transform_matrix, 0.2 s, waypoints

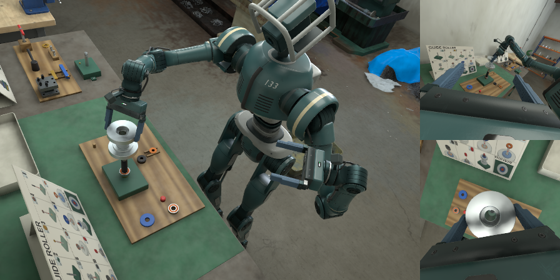R 587 -113 277, 33 20 -92, 52 -85 0, 99. L 328 307 423, 62 -78 -7, -78 -62 6, 110. Base. Camera 918 606 1095, -50 -48 -72, -79 59 15
right matrix: 0.788 0.522 0.325 0.587 0.483 -0.853 0.199 -0.113 0.382 0.000 -0.924 0.277; gripper: 0.099
left matrix: 0.094 -0.781 0.618 0.328 -0.015 -0.622 -0.783 0.307 0.995 0.065 -0.070 0.423; gripper: 0.110
base: 0.000 0.000 0.000

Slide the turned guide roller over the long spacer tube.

right matrix: 0.788 0.523 0.326 0.584 0.483 -0.852 0.200 -0.113 0.383 0.000 -0.924 0.265; gripper: 0.089
left matrix: 0.094 -0.781 0.618 0.328 -0.015 -0.622 -0.783 0.307 0.995 0.064 -0.070 0.423
